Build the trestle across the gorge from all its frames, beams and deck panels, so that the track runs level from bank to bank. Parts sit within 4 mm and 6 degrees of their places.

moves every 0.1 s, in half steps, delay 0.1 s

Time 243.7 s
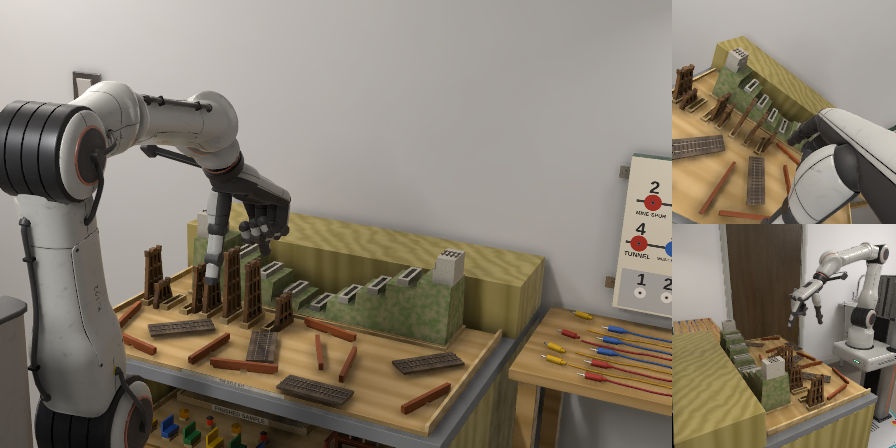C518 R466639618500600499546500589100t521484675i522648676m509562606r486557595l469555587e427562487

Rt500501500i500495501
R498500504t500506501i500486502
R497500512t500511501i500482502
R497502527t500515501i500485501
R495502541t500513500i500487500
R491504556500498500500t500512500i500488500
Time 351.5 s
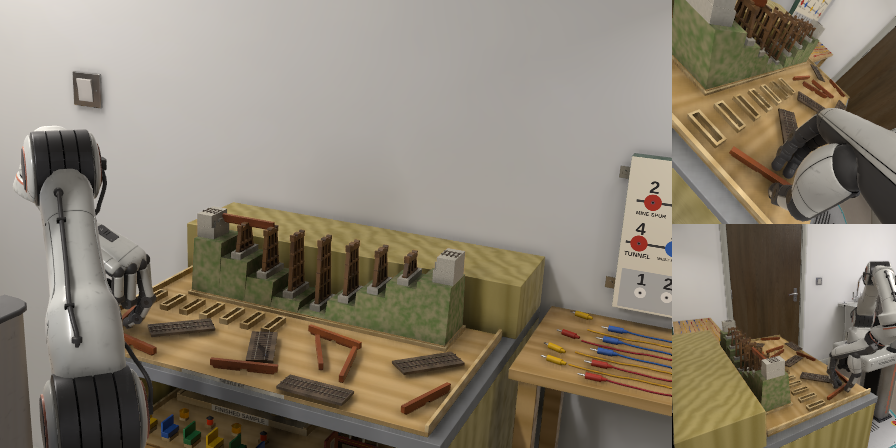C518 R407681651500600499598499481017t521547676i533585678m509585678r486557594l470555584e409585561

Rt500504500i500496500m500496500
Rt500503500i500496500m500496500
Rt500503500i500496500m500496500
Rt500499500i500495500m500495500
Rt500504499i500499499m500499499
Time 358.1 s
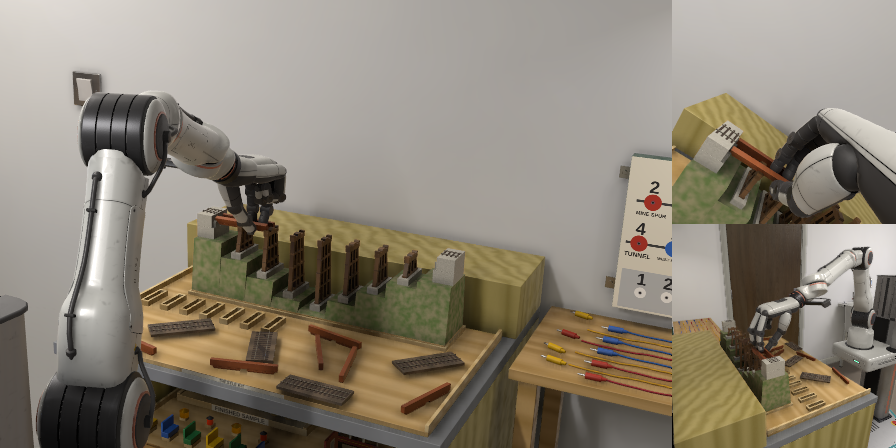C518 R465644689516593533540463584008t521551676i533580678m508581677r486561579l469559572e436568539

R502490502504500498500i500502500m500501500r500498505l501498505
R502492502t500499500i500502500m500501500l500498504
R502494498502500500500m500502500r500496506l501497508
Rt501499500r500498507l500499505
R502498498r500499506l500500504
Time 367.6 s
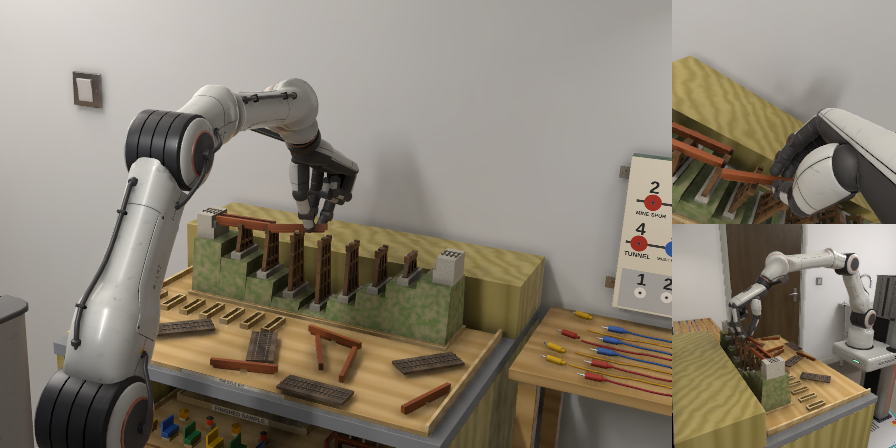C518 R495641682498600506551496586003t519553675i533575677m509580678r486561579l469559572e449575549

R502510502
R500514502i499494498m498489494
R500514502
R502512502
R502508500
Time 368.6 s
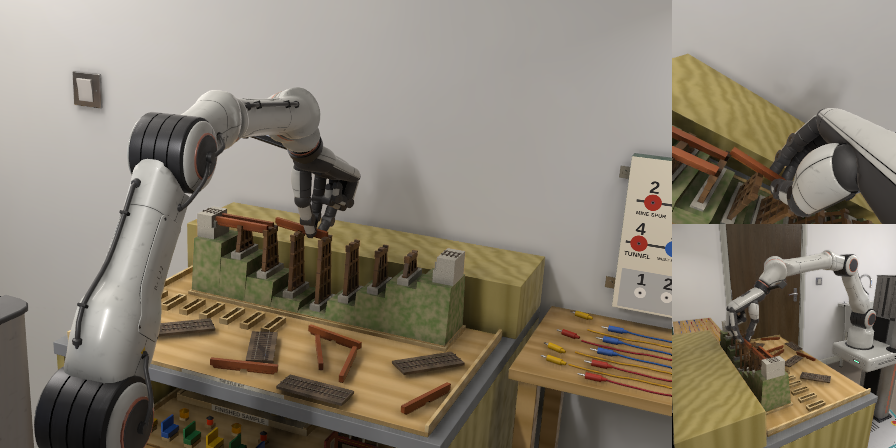C518 R496645684498600507552495585003t520553676i533577678m509578677r486561579l469559572e449577551

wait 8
Rt503517494i498492497
hold
hold
hold
hold
hold
R500496498
R500488498500500498500
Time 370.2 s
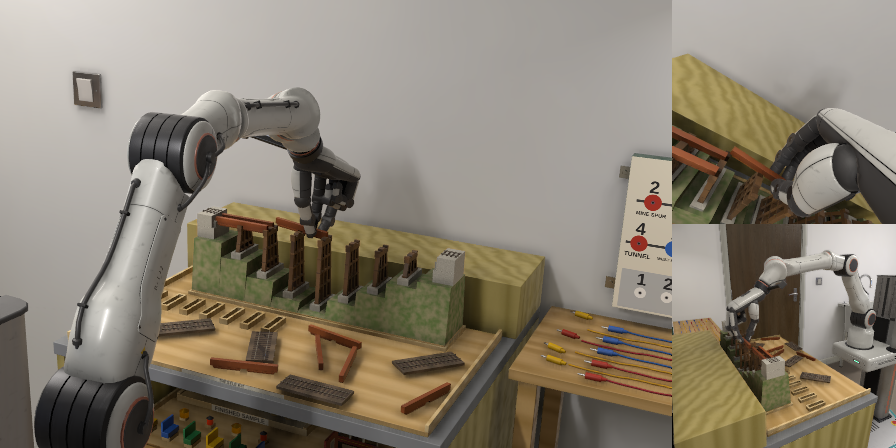C518 R496645684498600507552495585003t521553676i533577678m509578677r486561579l469559572e449577551

R497482494495500491500
R493478493490498483500
R491482493488498481500
R493486493488498485500
R497492494493500491500
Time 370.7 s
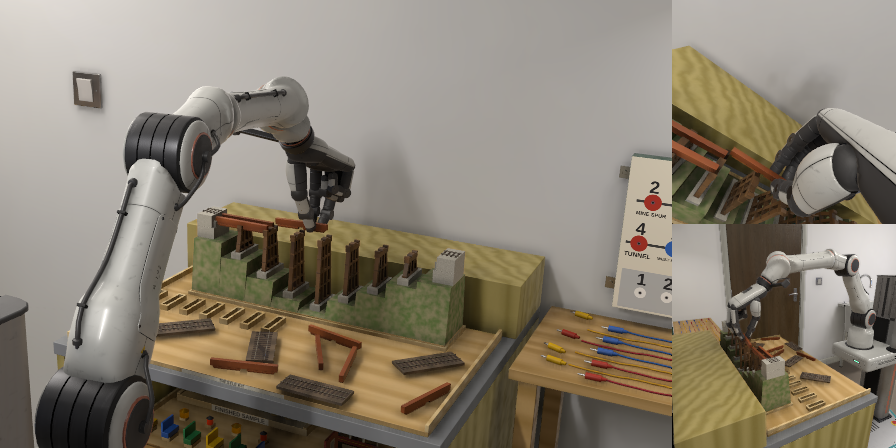C518 R496641683508600501550495586003t521553676i533577678m509577677r486561579l469559572e447577552

R500496496498500496500
hold
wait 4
R500498496
hold
hold
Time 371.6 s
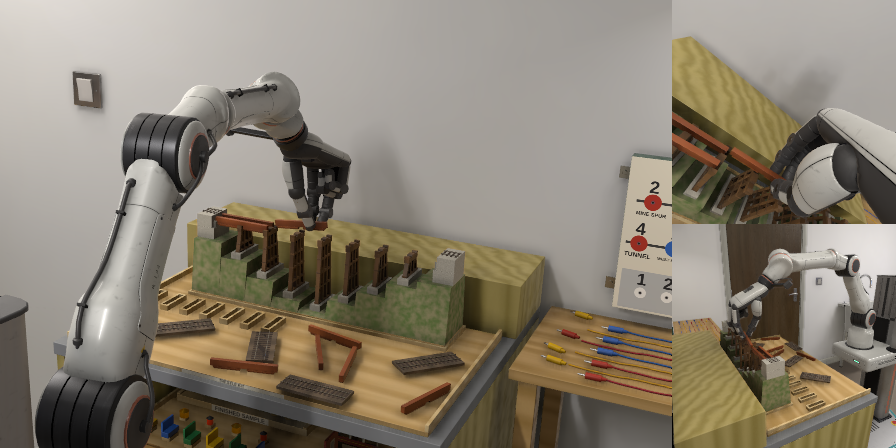C518 R495641682512599498550496587003t521553676i533577678m509577677r486561579l469559572e446577553

hold
R502500498500496504500
R502504498501494508500
R502508500
R500510500
R500510502
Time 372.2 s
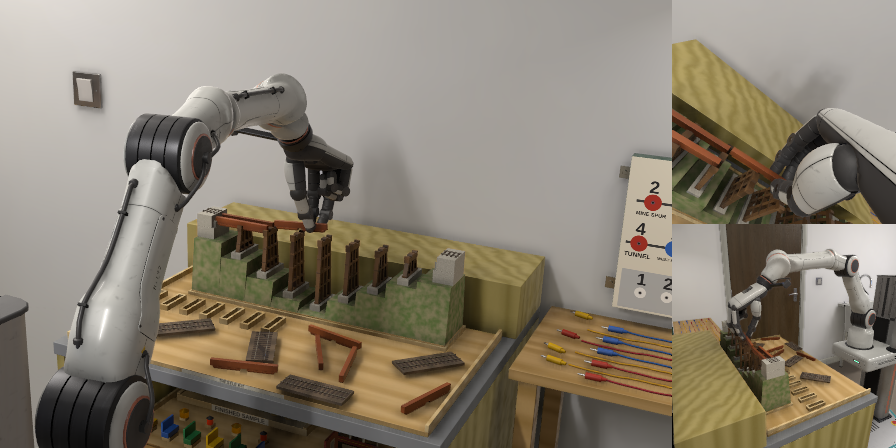C518 R495642683509600498548497588003t521553676i533577678m509577677r486561579l469559572e448577553

R500508502
R502506502
R502508502
R502510500
R500508498
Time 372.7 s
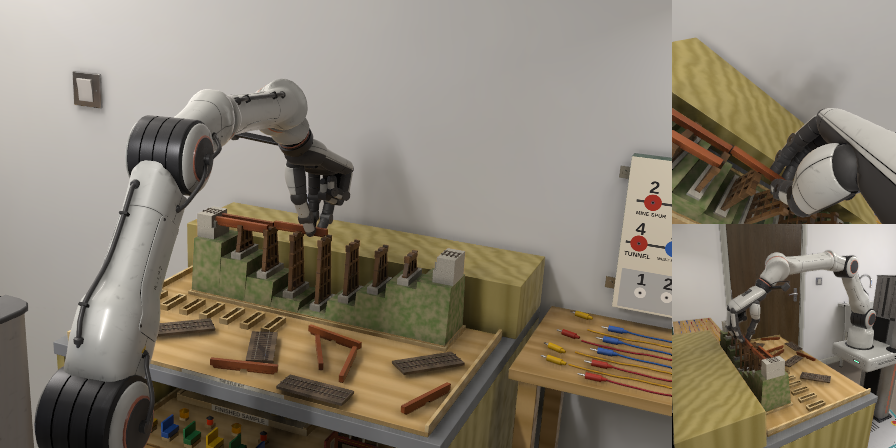C518 R496644684508600498548497588003t521553676i533577678m509577677r486561579l469559572e448578554

R500504498
hold
hold
hold
R500492496
R499482494498500496500
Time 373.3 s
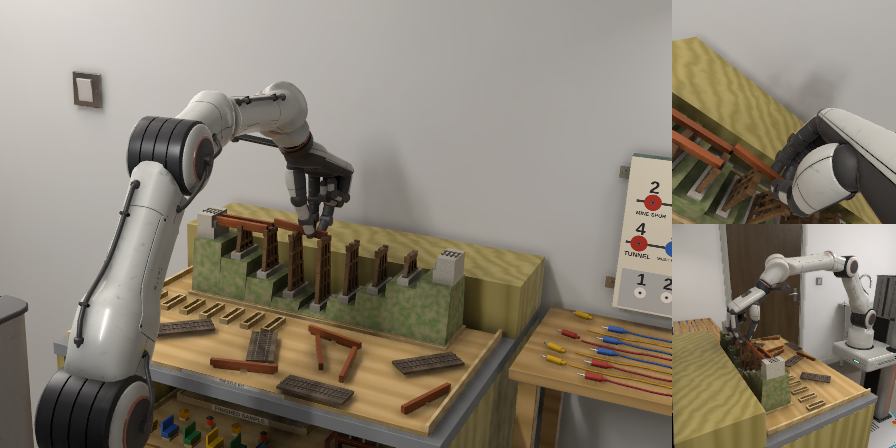C518 R496645684508600499548497588003t521553676i533577678m509577677r486561579l469559572e448578554

R495476493492498487500
R493476491490498481500
R495484493492500487500
hold
hold
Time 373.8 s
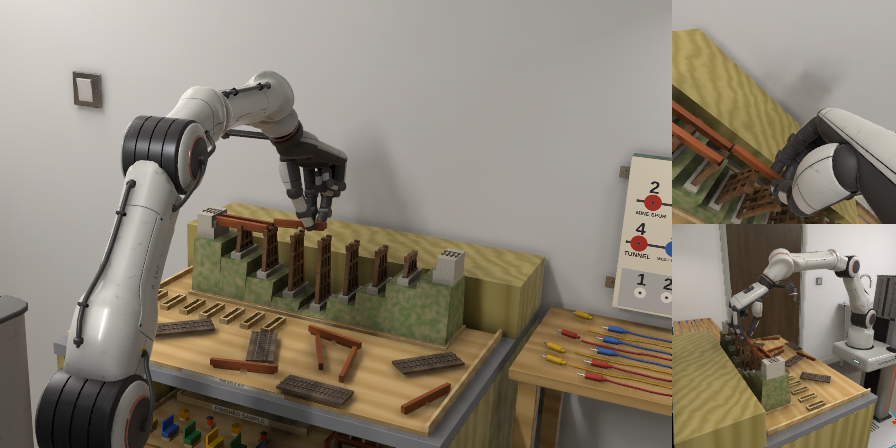C518 R495640683518598493547498588003t521553676i533577678m509577677r486561579l469559572e446578555

hold
hold
hold
R502502500500500502500
R504504502502500504500
R504508502
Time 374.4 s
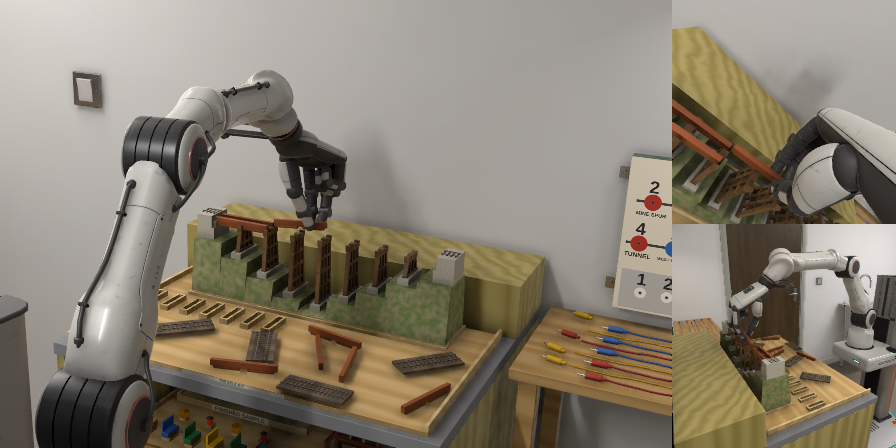C518 R495641683518598493547498588003t521553676i533577678m509577677r486561579l469559572e446579555

R502508500
R500510502
R500510502
R500508502
R500508502
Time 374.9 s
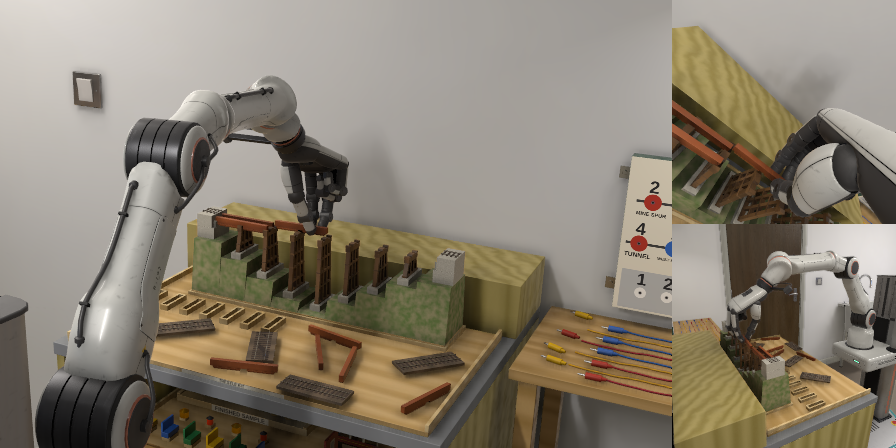C518 R496644684516598494547498588003t521553676i533577678m509577677r486561579l469559572e447580556

R500506498
R500508496
hold
hold
hold
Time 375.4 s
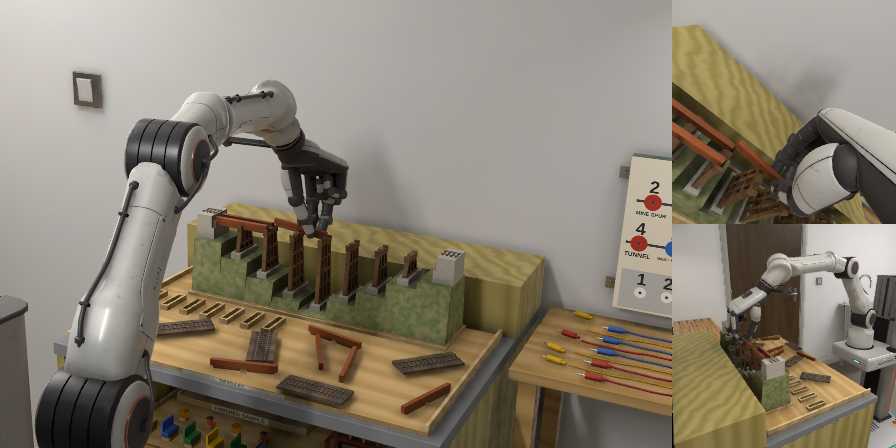C518 R496645684517598494547498588003t521553676i533577678m509577677r486561579l469559572e447580556

R500496496
R500490496
R497484494497498492500
R495478493492498487500
R493480493490498485500
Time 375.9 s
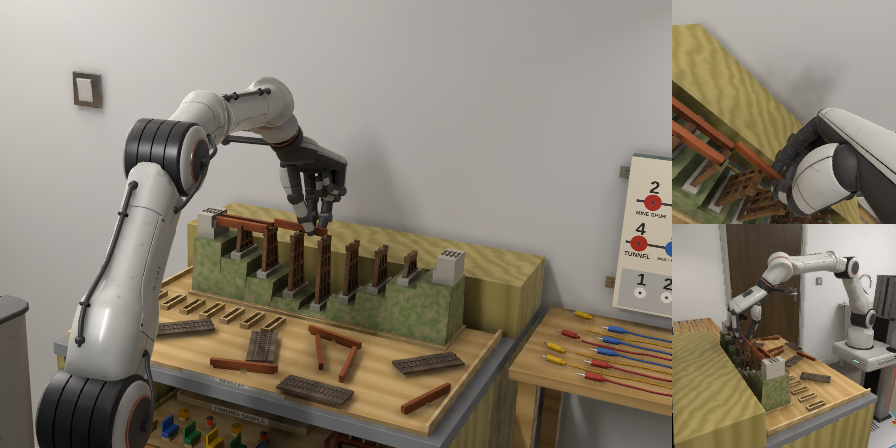C518 R495643684520598492546498589003t521553676i533577678m509577677r486561579l469559572e446580556

R497488492490500487500
R497492494493500491500
hold
hold
hold
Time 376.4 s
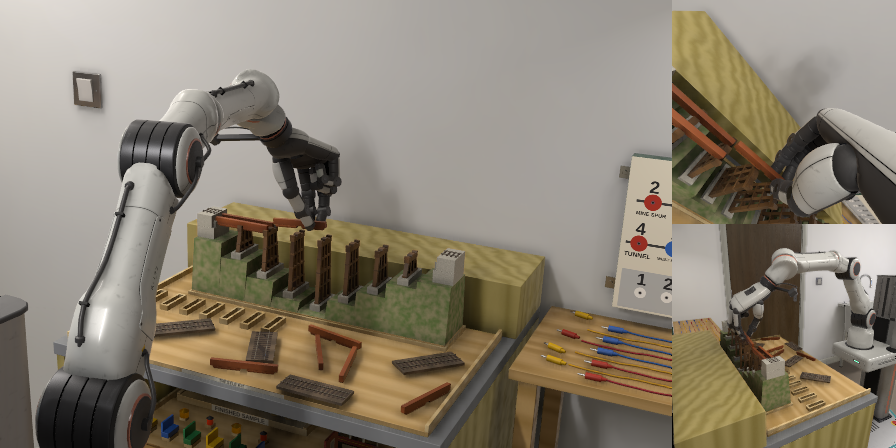C518 R495641683528595487546499589003t521553676i533577678m509577677r486561579l469559572e444580558

R503498496505496507500
R503498494510492513500
R507494493512490515500
R503494496512490515500t501517494m500491496
R503496496
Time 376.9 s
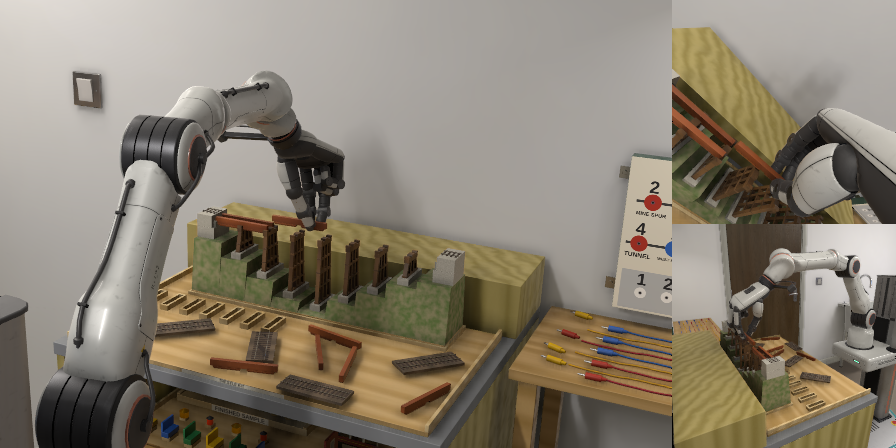C518 R495641683520598494540498591003t521553676i533577678m509577677r486561579l469559572e446578554

hold
R500500498500500502500
hold
hold
R502502496500502498500
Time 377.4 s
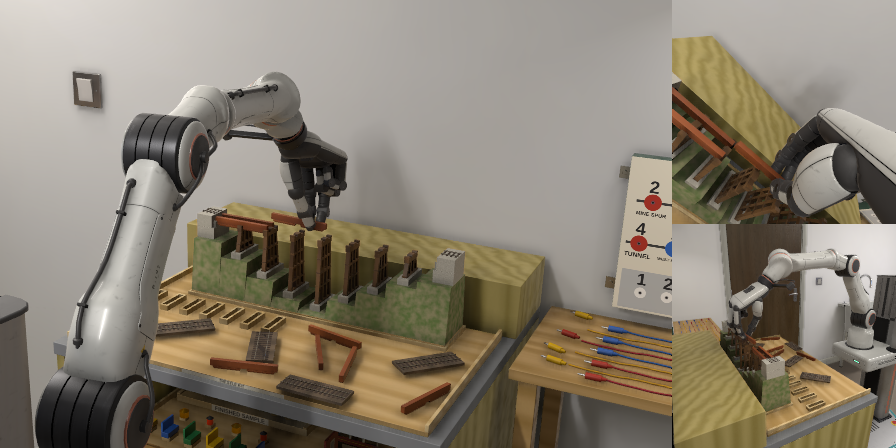C518 R495641683517598496539497592003t521553676i533577678m510577677r486561579l469559572e447577553

R502504498500504498500
R500508500
R500508502
R502510502
R502508502500500498500
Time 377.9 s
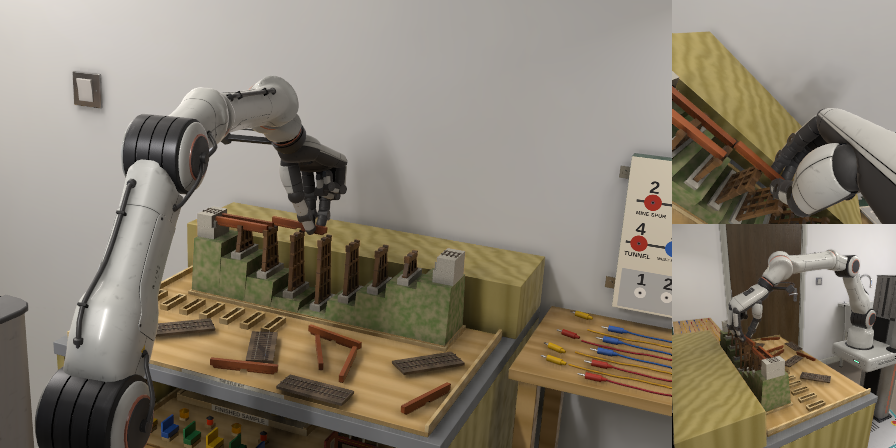C518 R495643683518598495541497591003t521553676i533577678m510577677r486561579l469559572e446578554

R502508502
R500506502
R500504500
R500504496
hold
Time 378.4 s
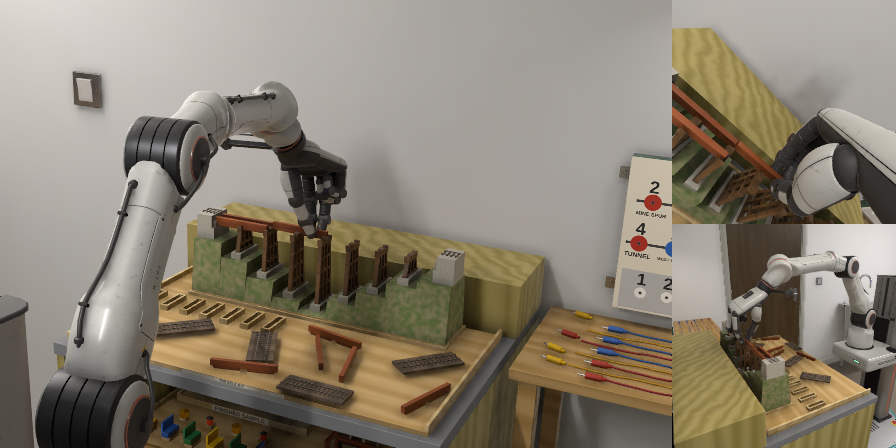C518 R495645684519598495541497591003t521553676i533577678m510577677r486561579l469559572e447579555

hold
hold
Rt501513496i499493498m499493497
R502496498t500504499i500498499m500498499
Rt500499500i500501500m500501500
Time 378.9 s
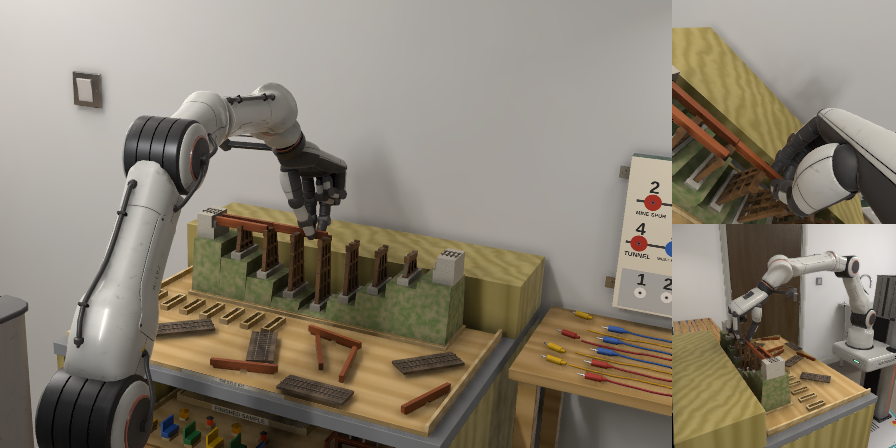C518 R495645684519598495541497591003t521553676i533578678m509577677r486561579l469559572e446578555

Rt500499500m500501500
Rt500498500i500502500m500502500
Rt500498500i500502500m500502500
Rt500497500i500503500m500504500
Ri500505500m500505500r500499502l500499502
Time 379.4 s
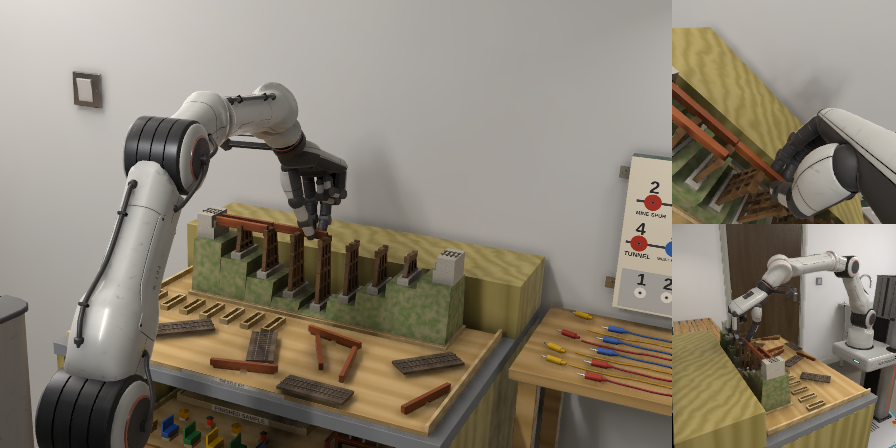C518 R496645684519598495541497591009t521550676i533580678m510580677r486561579l469559572e447578555

R500496498t500499500r500498506l500498505
R498486498r500498505
R497474494t500499500m499501500r500498509l501498507
R505460477500504502500i501501500l501500505
R513458454501506506500t500499501r500499506l500500504
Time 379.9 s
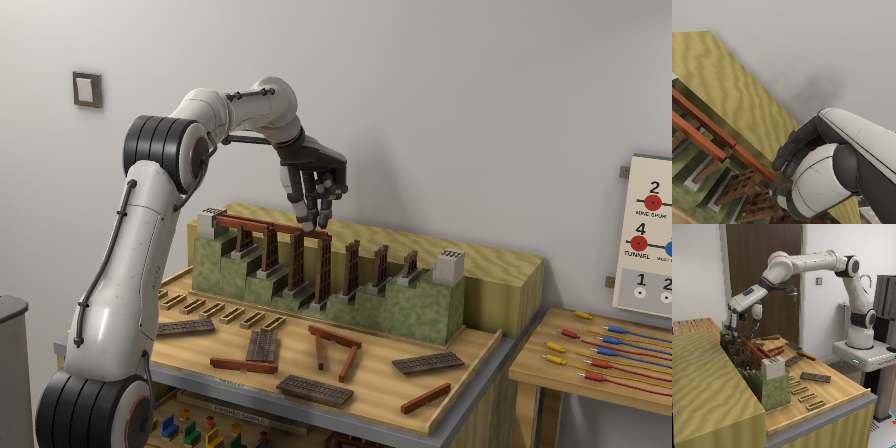C518 R495642683519598495541497591016t521548676i533585678m509585677r486558588l469556580e446578554

R526474428503510508500r500500503l501500502
R538498411503512510500r500500503l501500502
R543514402503512512500l501500502
R541518402503514512500l500499502
R540524400501514512500
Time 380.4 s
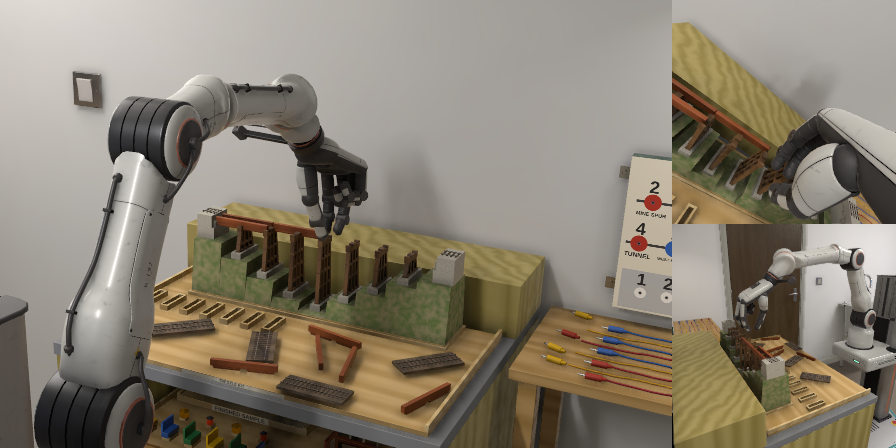C518 R503640662510599497550498586017t521547677i534586678m509585677r486557594l470556584e446569539

R537530407501512510500
R536548415501512508500
R528566428501510508500l501500500
R520584449501508506500
R514594466
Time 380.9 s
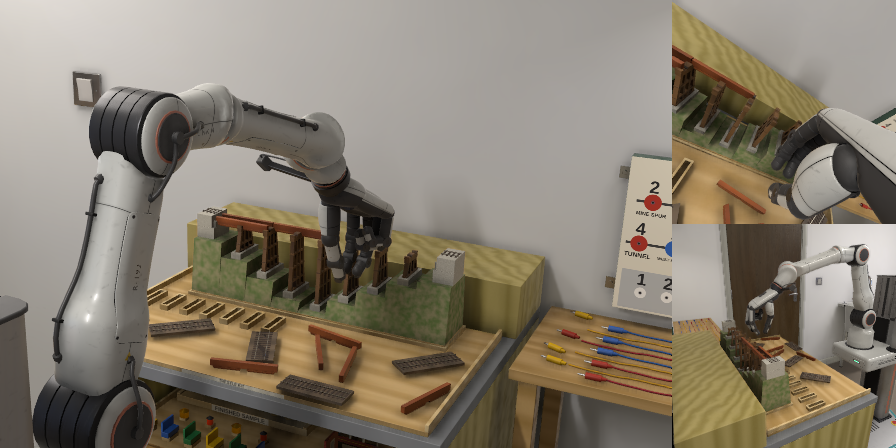C518 R512653640501600500559500580017t521547677i534586678m509585677r486557594l470555584e444564525

R508592479500502500500
R503582488500502500500
R499558494
R500534498
R500514498
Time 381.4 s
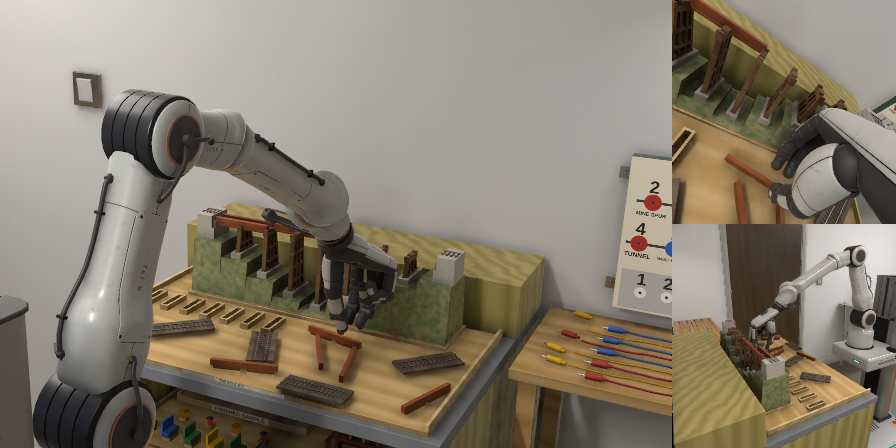C518 R513674637500600500561501579017t521547677i534586678m509585677r486557594l470555584e447565527

hold
hold
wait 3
R500496500
hold
hold
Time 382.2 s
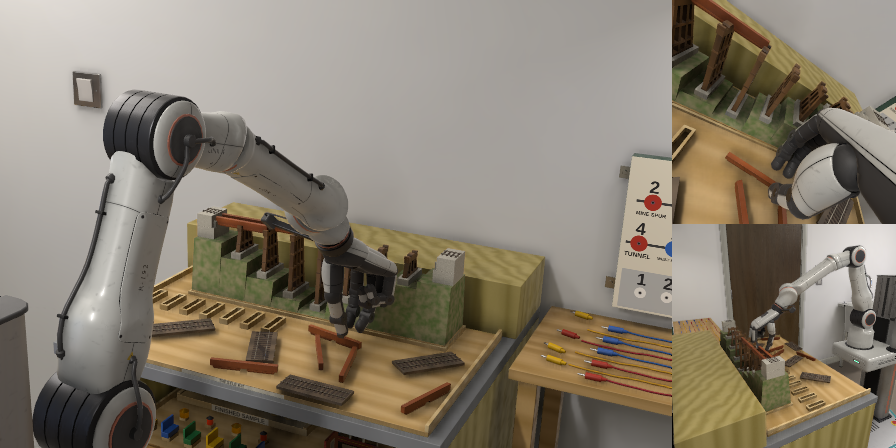C518 R513675637500600500561500579017t521547677i534586678m509585677r486557594l470555584e448566528

hold
R498510498
R498520498
R498526498
R498522498t500504500i500497500m500498501
R500514498t500506500i500495500m500496501
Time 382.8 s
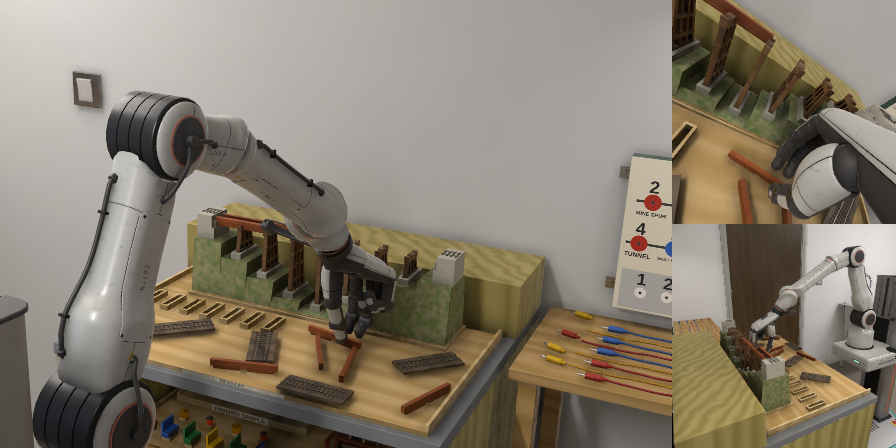C518 R513679637500600499561501579017t521547677i534586678m509585677r486557594l470555584e448566530

R500506498t500506500i500495500m500496500
Rt500506500i500495500m500494500
Rt500505500i500495500m500495500
Rt500502500i499499500m500499500
Rt501509497i499497499m500498498r500500498l500500499
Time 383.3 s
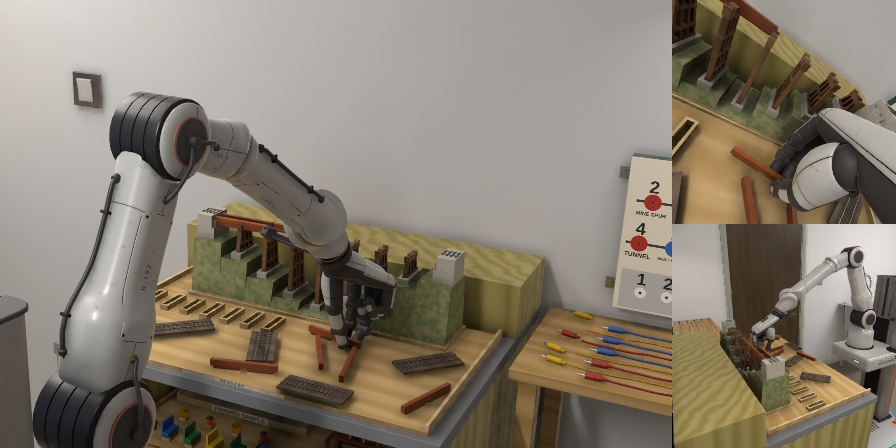C518 R513681637500600500561500579005t521553678i534579678m509579679r486557594l470555584e449566530

Rt502517494i498494497m500494496r500500496l500500496
Rt502521492i498490496m499491495r500500496l501501496
Rr500500496l501501496
Rt502520493i498489497m499490496r500500496l501501496
R500496498i498489496r500500496
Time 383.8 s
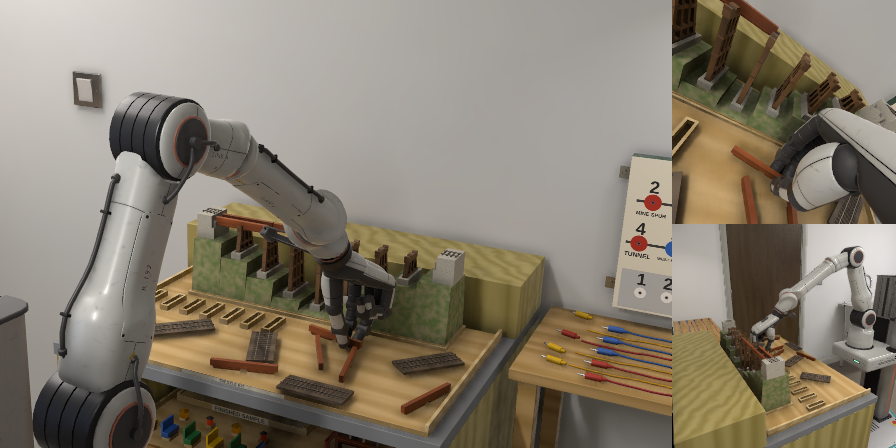C518 R513681637500600500561500579003t521556677i534579678m508580678r486557589l470556580e449567530

R500490498r500501496l500501497
R500482498i498490496r500501496l500501497
R500474498
R500474498r499501496l500501497
R500482498
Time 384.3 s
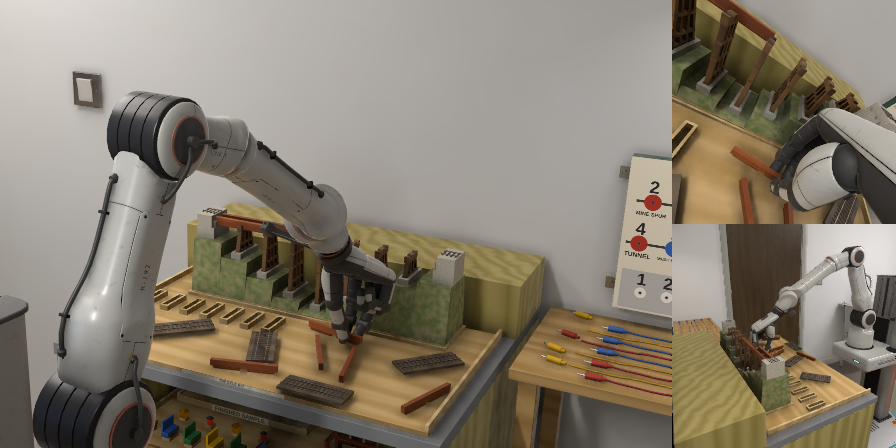C518 R513678637500600500561500579003t521555677i534579678m508579678r486558583l470558575e448566529

hold
Rr500502498l500501499
hold
R498498498
R494492503502498500500
R489482511504496498500
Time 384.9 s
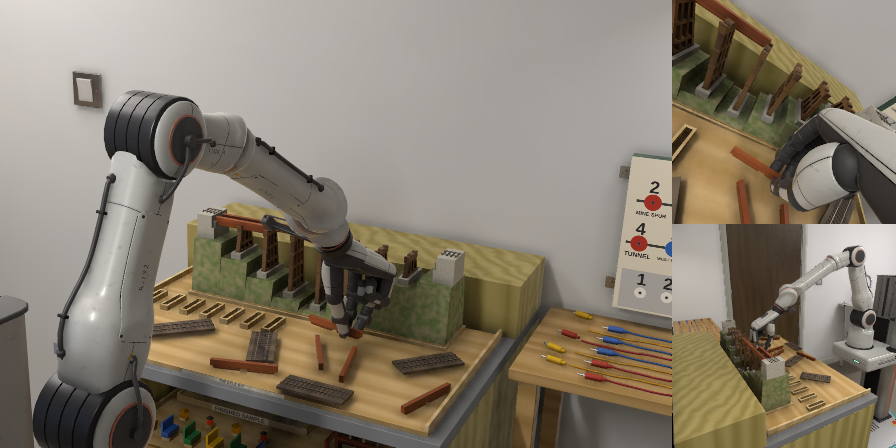C518 R513676637500600500561500579003t521555677i534579678m508579678r486560579l469560572e448566528

R479464525507496495500
R468450536511494493500
R461438545513490490500
R458430553515490490500
R456428556517490490500
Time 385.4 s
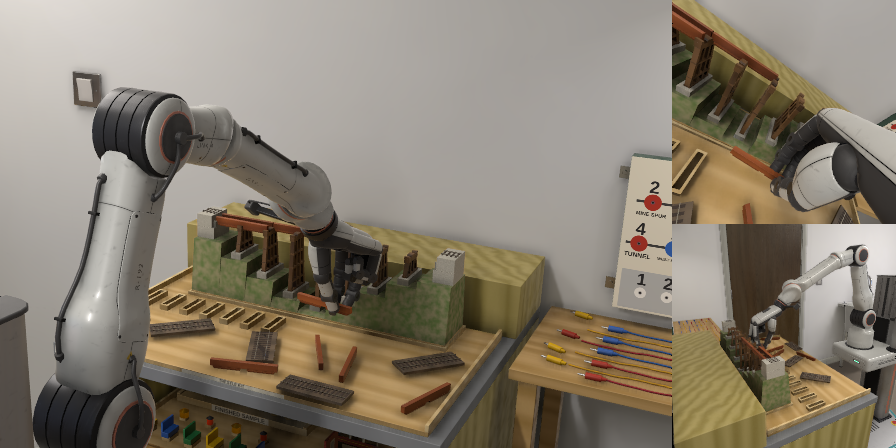C518 R507666645505600507556491582003t521555677i534579678m508579678r486560579l469560572e444564526

R456430554517490492500
R458432551515490492500
R458432553517488492500
R460440549517490492500
R465450543515492494500
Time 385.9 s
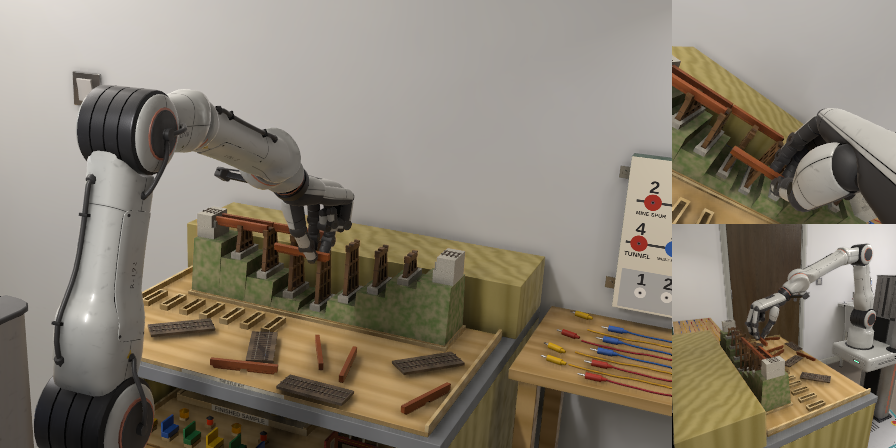C518 R495647662513597523546474585003t521555677i534579678m508579678r486560579l469560572e440563524

R475472529510494497500
R486490516508496497500
R493500507
hold
hold
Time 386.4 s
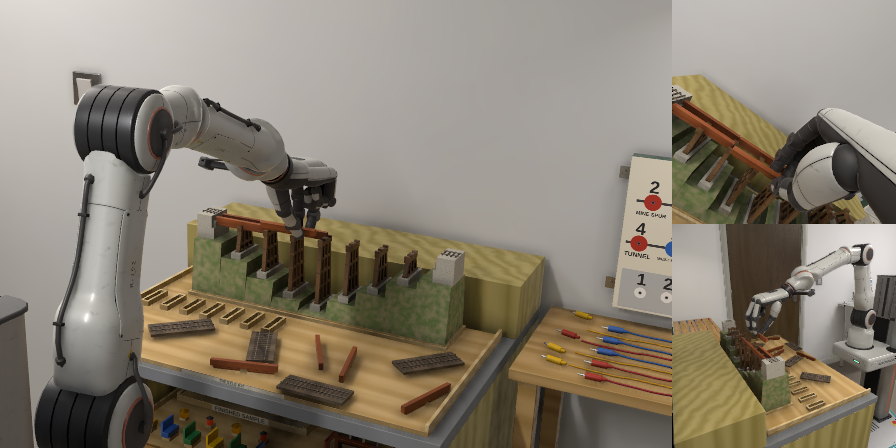C518 R489640670515594531541465584003t521555677i534579678m508579678r486560579l469560572e439564525

hold
hold
hold
R502498496
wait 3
R507498511
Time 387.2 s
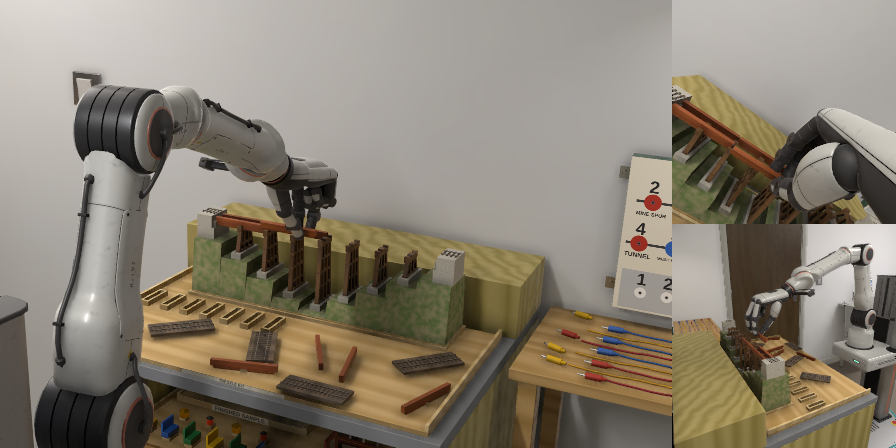C518 R489641670515594532541465584003t521555677i534579678m508579678r486560579l469560572e439563525

R513498523500500502500
R513502525
R510504519
R507506509
R502508504
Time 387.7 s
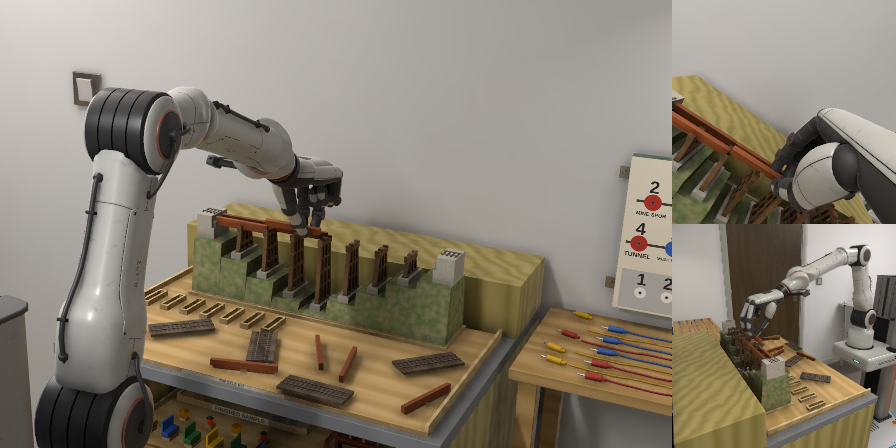C518 R492641675514594531541466584003t521555677i534579678m508579678r486560579l469560572e441565530

R500508502
R500508502
R502508502
R502508500
R502506498
